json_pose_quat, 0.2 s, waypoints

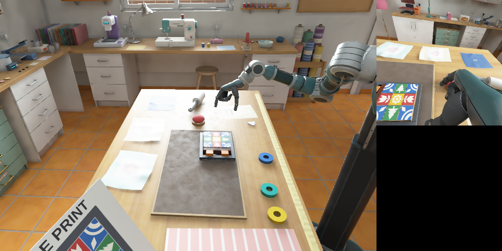R 80 -601 144, 46 12 -88, 25 -97 1, 55, tips 15 -1 124, 15 94 126, 7 43 74, -10 40 66, -22 39 60. Base. Camera 1010 -97 702, -66 -52 -54, -61 79 -2
{"arm": {"position": [0.080, -0.601, 0.144], "rotation": [0.029, -0.962, -0.125, -0.243], "gripper": 0.055, "thumb": [0.015, -0.001, 0.124], "index": [0.015, 0.094, 0.126], "middle": [0.007, 0.043, 0.074], "ring": [-0.010, 0.040, 0.066], "little": [-0.022, 0.039, 0.060]}, "base": [0.000, 0.000, 0.000]}

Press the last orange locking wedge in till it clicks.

{"done": true}
